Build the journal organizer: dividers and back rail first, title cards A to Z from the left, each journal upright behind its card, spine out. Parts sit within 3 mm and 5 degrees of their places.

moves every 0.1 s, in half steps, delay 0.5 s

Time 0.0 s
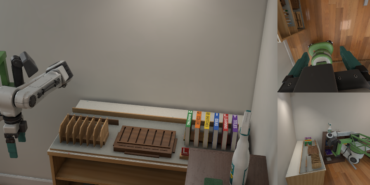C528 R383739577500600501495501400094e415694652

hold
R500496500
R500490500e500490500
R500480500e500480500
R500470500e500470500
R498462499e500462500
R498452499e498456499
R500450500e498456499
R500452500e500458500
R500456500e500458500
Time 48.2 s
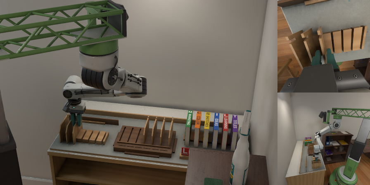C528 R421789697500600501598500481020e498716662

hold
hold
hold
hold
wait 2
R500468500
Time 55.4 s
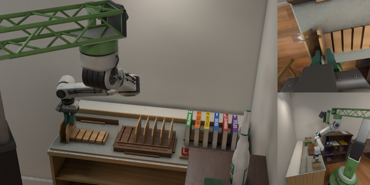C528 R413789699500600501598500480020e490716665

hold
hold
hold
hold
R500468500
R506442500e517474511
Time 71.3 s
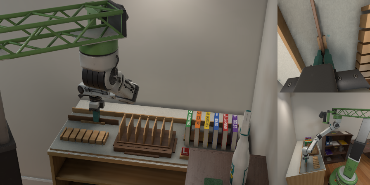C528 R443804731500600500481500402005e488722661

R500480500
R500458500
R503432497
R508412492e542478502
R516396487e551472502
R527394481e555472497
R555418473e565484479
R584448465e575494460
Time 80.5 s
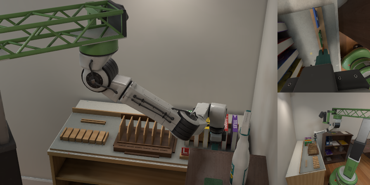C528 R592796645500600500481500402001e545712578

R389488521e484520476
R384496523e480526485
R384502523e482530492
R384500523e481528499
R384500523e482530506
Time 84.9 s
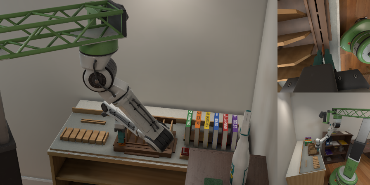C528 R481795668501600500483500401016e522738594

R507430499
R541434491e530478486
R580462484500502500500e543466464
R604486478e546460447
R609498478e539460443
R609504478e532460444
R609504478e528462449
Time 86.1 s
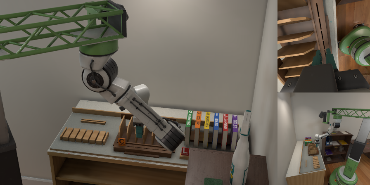C528 R509784663500600500483500401016e534726579

R609504478e516470483
R609502478e516472487
R609502478e518472494
R609504478e518472499
R609502478501502498500e517474505
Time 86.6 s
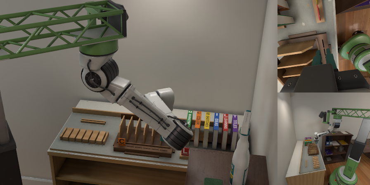C528 R538785657500600500482500402016e539717571

R609502478e517476511
R611502479
R609504476
R607504477
R609502478e521476543
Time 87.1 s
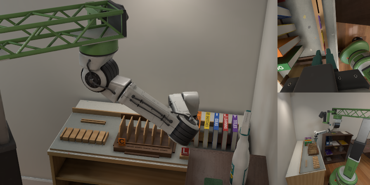C528 R566786650500600500482500402016e544710570

R609504478e521476554
R599514480e515486563
R583528482498502499500
R548544489
R517554496
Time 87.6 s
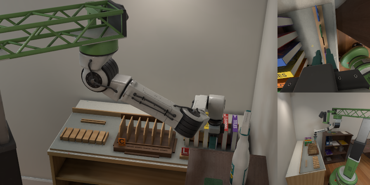C528 R595787645500600500481500402016e548705577

R501540498501500498500
hold
hold
hold
hold
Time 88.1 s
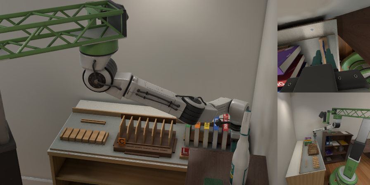C528 R614794640500600500481500402016e549705594

R500500500500500500483
hold
hold
hold
hold
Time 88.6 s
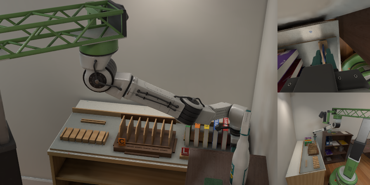C528 R614798640500600500481500402016e549706595

hold
hold
hold
hold
hold
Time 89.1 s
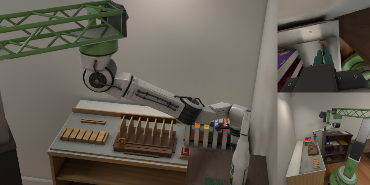C528 R614798640500600500481500402005e549706595

R500480500
R498458499
R497430501e517466455
R486418503e516460446
R450434510e505476435
R412466518e491500433
R389490521e484516439
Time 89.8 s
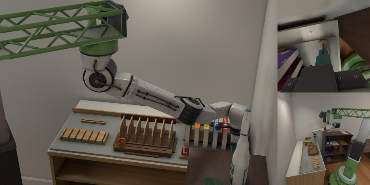C528 R614794640501600500481500402001e549705592

R384498523e481520451
R382502523e481524462
R382502523e481524473
R384502523e482526480
R384500523e483526489
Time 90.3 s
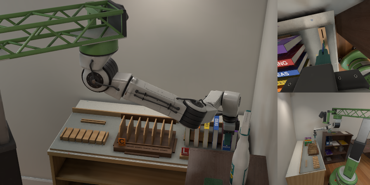C528 R599780644501600500481500402001e550701576

R384500523e483528495
R384500523e484528502
R384500523e484530506
R386500524e484532513
R386500524e485532520
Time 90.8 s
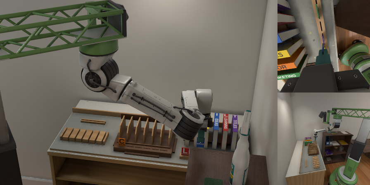C528 R569781650501600500481500402001e545708569

R386500524e485534526
R384500523e483536532
R387500522e480536537
R387500522e479538545
R386500524e475540550
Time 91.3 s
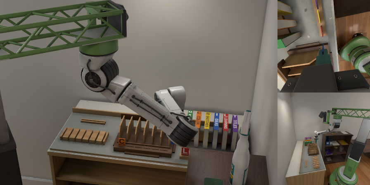C528 R539781656501600500480500402001e541715571

R386500524e471540555
R391502522e469538554
R418516516
R449534509
R479548504
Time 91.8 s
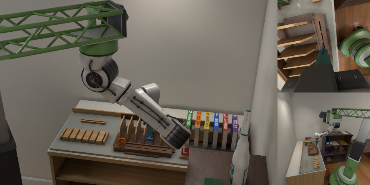C528 R510781663501600500481500402001e535725581

R493548501
R500530500
R500512500
hold
hold
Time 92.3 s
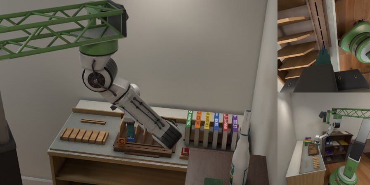C528 R491787666501600500480500402001e529733590

hold
R500502500
R498504499
R498508499
R500512500
R500516500500496500500
R500522500500494500500e506496502
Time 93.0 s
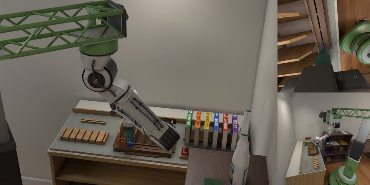C528 R491792666501600500480500402001e528734589

hold
R500506500
hold
hold
R500500500500498500515
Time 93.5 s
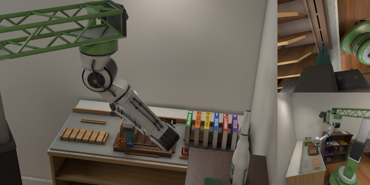C528 R491794666501600500482500402001e528734589

hold
hold
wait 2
R500500500500500500500
hold
hold
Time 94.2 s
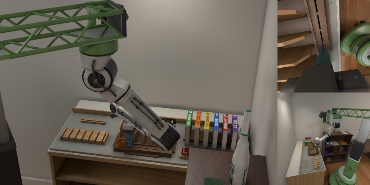C528 R491796666501600500483500401001e528733590

R500462500
R507430499
R542436492
R583464482e538460461
R607488477500502500500e539454447
R612502475e531458446
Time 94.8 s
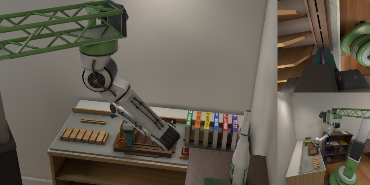C528 R491795666501600500483500401016e528733590

R612508475500502500500e523464449
R611506477e520464456
R611506477500502500500e517466464
R611508477e517468470
R612508475e515470474
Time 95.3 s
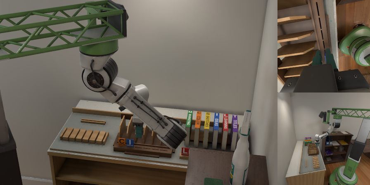C528 R509784663501600500483501402016e536724580

R609508476e514472482
R602518478500502500500e511480489
R583532482e506490500
R550546488
R519554497
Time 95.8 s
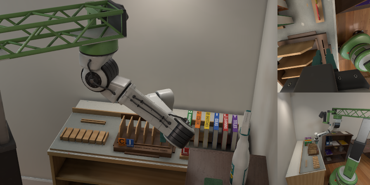C528 R538787656500600500481500402016e541716571

R500538500
R497514501
hold
hold
R500498500500500500483
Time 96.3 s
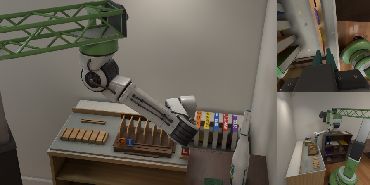C528 R558794651500600500481500402016e541715571

hold
hold
hold
hold
hold
hold
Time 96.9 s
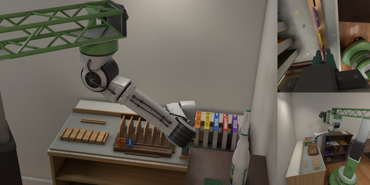C528 R558798652500600500481500402016e540716571

hold
R500482500
R495462502
R469452507e508486492
R438454513e504494495
R412470518e496510505
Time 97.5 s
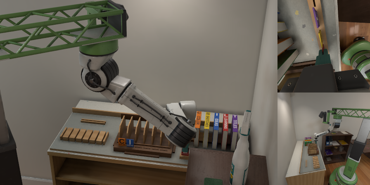C528 R558798652500600500481500402001e540716571

R400488521e488522512
R393500523e483530521
R393500523e480534526
R393500523e481536531
R393500523e481536535
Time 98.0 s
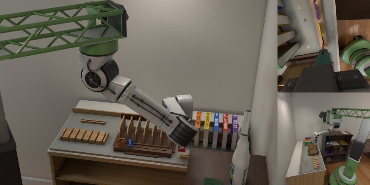C528 R550788654501600500481500402001e541714570

R393500523e477536540
R398502522e474536541
R420512516e477530536
R446522510
R474516505
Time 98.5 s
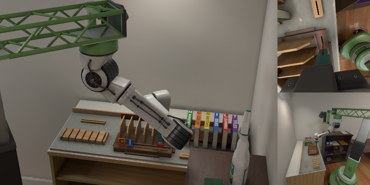C528 R522788660501600500481500402001e536723577

hold
R500500500
hold
hold
hold
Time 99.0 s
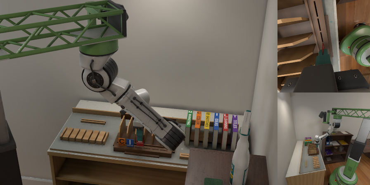C528 R502791664500600500481500402001e531730584

hold
R503500499
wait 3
R498502499
R498506499
R500510500
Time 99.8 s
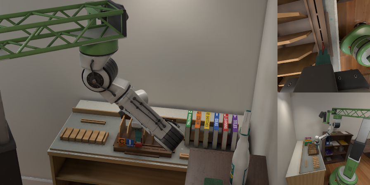C528 R502791664500600500481500402001e531730584

R500512500
R500514500500498500500
R500516500500494500500
R500512500
hold
hold
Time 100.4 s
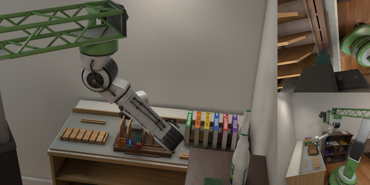C528 R502793664500600500481500402001e531730584

hold
R500500500500500500515
hold
hold
hold
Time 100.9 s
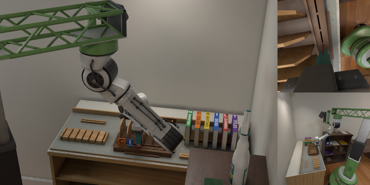C528 R502795664500600500483500401001e531730584

hold
hold
R500500500
hold
hold
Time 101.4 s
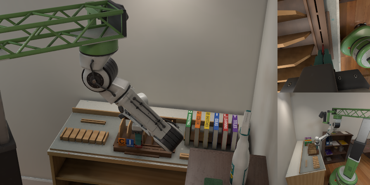C528 R502795664500600500483500401016e531731584

R498462499
R505430498e519482501
R543436490e530468484
R583464482e532460465
R609486478e527460455
R611498477e522462457
R611504477e518464462
R611504477e517466468
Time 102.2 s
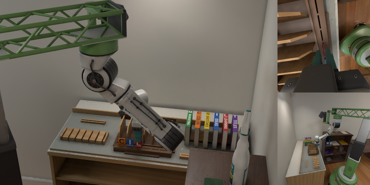C528 R503787664500600501483501401016e534727583

R613506478500502500500e515468474
R611506477e515470480
R612504475e515470485
R611504477e515474491
R611504477501502498500e516474498
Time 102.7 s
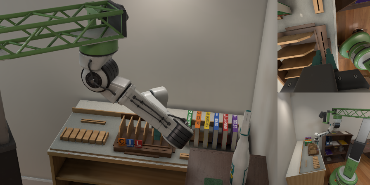C528 R530784658500600500483500401016e540717572

R611504479e516474504
R611504477e517476511
R611504477e516480518
R612504475e518480525
R609506478e516482535
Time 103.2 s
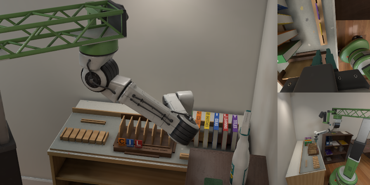C528 R560786652500600500482500402016e544710569

R600516479e513490542
R585528483499502497500e508500549
R552546489e499514543
R519554497e493522532
R500538500
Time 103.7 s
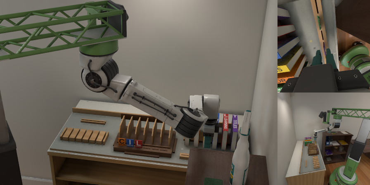C528 R589787645500600500481500402016e548704575

R497514501
R498500499
hold
hold
R500500500500500500483
